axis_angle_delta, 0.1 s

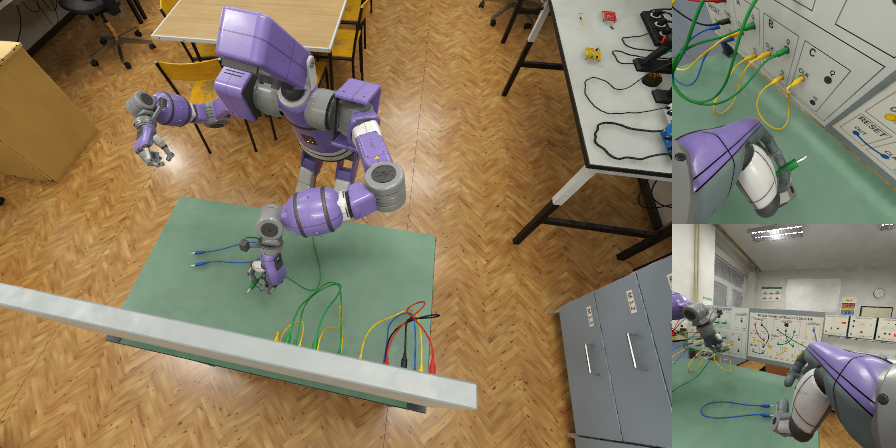R 378 -345 231, 22 62 -75, 88 20 42, 9, tips 18 30 106, 18 65 108, 6 43 74, -10 40 66. L 603 107 167, 37 -60 -71, -31 -80 52, 0, tips 19 -35 106, 19 -55 108, 7 -45 63, -10 -43 56. Base. Camera 765 467 1018, -43 -23 -87, -40 91 -4

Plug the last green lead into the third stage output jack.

right position: 0.0 0.0 0.0; gripper: 0.9; thumb: 0.0 0.0 0.0; index: 0.0 0.0 0.0; middle: 0.0 0.0 0.0; ring: 0.0 0.0 0.0
left position: 2.8 2.6 1.2; rotation: -0.22 0.32 0.92 16.9; thumb: 0.3 -2.4 -1.7; index: 0.5 2.1 -1.7; middle: 0.0 0.1 0.1; ring: 0.0 0.1 0.1
base: 0.0 0.0 0.0
